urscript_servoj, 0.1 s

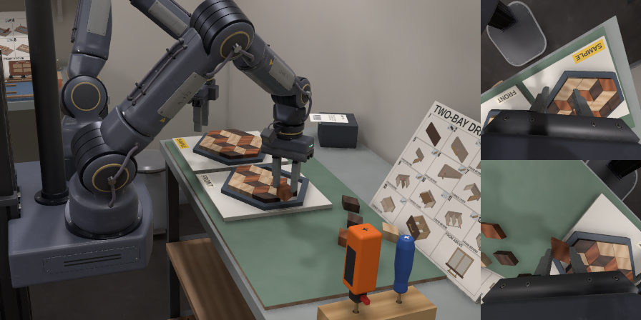R joints -4 38 14 97 -34 57 -5, 479 -120 90, 0 -1 -100, -67 74 0, 33. L joints 4 15 -1 116 -26 51 -21, 383 267 114, -1 0 -100, 56 83 0, 46. Torso joints 541. Base. Camera -65 -1374 707, 30 87 -38, 95 -32 3
servoj([-0.0770, 0.6709, 0.2384, 1.6851, -0.5949, 0.9934, -0.0810]) # right
rq_move(178) # right
servoj([0.0652, 0.2613, -0.0146, 2.0239, -0.4537, 0.8838, -0.3743]) # left
rq_move(148) # left
set_torso([0.541])
set_base([0.000, 0.000, 0.0000])

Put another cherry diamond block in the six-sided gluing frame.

servoj([-0.1615, 0.7399, 0.2122, 1.5995, -0.5620, 1.0130, 0.0936]) # right
rq_move(191) # right
set_base([0.000, 0.000, -0.0001])
